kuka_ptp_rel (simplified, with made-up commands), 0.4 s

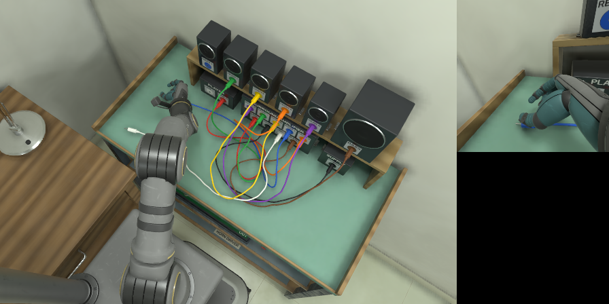R joints -25 48 4 101 -30 -31 79, 521 355 60, -1 79 -61, 100 2 1, 13, tips 12 21 104, 13 58 105, 5 36 62. Torso joints 589. Base. Camera 111 -148 1062, 32 21 -92, 56 -83 0

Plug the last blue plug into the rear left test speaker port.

PTP_REL {A1 2.94, A2 6.43, A3 1.91, A4 -6.26, A5 -12.91, A6 0.28, A7 5.43}
GRIP(12.9)
